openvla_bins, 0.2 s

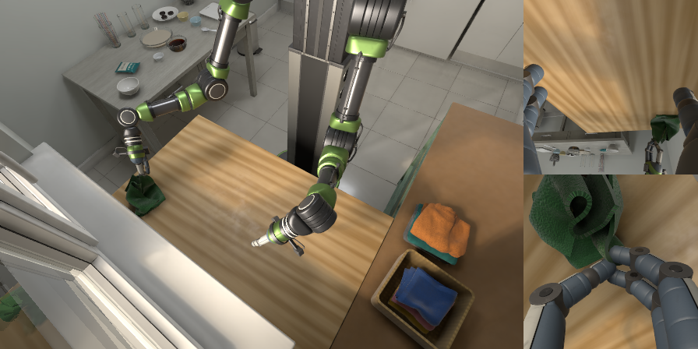R -489 -8 1135, -4 68 73, -25 -71 65, 0, tips 0 -4 141, 12 7 145, -12 2 144. L 37 176 856, -17 21 96, -82 52 -26, 126, tips 0 72 146, 12 -71 147, -12 -71 147. Base. Camera 1833, -7 -53 -85

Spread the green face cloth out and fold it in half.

144 127 122 120 120 119 0 128 128 128 128 128 128 128 128 128 128 128 128 128 128 128 254 128 128 128 128 128 128 128 128 128 128 128 128
